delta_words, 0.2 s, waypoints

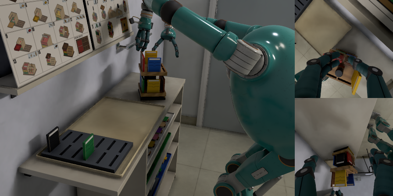R 115 438 1672, -16 82 -54, 95 -1 -30, 126, tips 0 -75 146, 12 74 147, -12 74 147. L -28 351 1426, -19 96 -20, -40 11 91, 19, tips 0 19 145, 12 -18 147, -12 -18 146. Base. Camera 611, 1 40 92, 100 -3 0

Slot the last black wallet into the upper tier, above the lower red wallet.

R up 1 tipaway 0 L left 27 down 19 near 54 tipnear 5 ccw 9 tipleft 5 open 1t500500500i500500500m500500500 B500500500
